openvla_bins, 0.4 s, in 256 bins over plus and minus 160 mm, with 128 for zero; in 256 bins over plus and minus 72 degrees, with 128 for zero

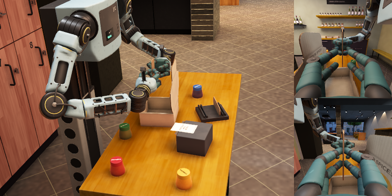R 23 -97 1529, 27 -49 83, 96 4 -28, 0, tips 19 -6 131, 19 8 131, -19 7 131, -19 -6 130. L 41 -116 1592, -28 38 -88, -96 -5 28, 22, tips 19 19 131, 19 -19 131, -19 -19 131, -19 19 131. Base. Camera 791, -8 -90 -44

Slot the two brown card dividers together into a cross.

128 130 130 129 128 128 0 128 128 128 128 128 128 128 128 128 128 128 128 128 128 128 128 128 128 50 128 128 128 128 128 128 128 128 128 128 128 128 128 128 128
